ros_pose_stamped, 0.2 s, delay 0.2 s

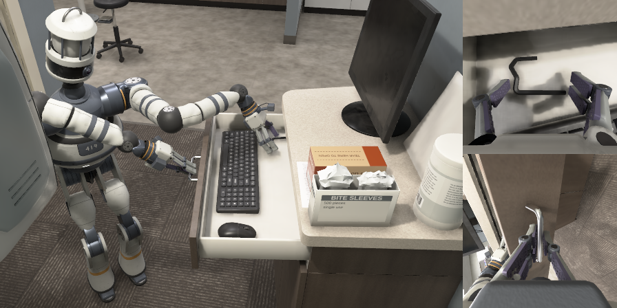R 437 216 52, 32 73 -61, -36 -50 -79, 9. L 436 579 20, 49 38 -79, 69 -72 7, 104. Camera 1421 -287 949, -66 45 -60, 56 83 0
right_pose: {position: {x: 0.4375, y: 0.2159, z: 0.0523}, orientation: {x: -0.864, y: 0.239, z: -0.062, w: 0.439}}
right_gripper: {position: 0.0091}
left_pose: {position: {x: 0.4358, y: 0.5791, z: 0.0200}, orientation: {x: -0.874, y: -0.360, z: -0.315, w: 0.089}}
left_gripper: {position: 0.1042}

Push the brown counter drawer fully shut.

right_pose: {position: {x: 0.4372, y: 0.2164, z: 0.0522}, orientation: {x: -0.864, y: 0.240, z: -0.061, w: 0.439}}
right_gripper: {position: 0.0000}
left_pose: {position: {x: 0.4341, y: 0.5779, z: 0.0276}, orientation: {x: -0.874, y: -0.360, z: -0.314, w: 0.089}}
left_gripper: {position: 0.1080}
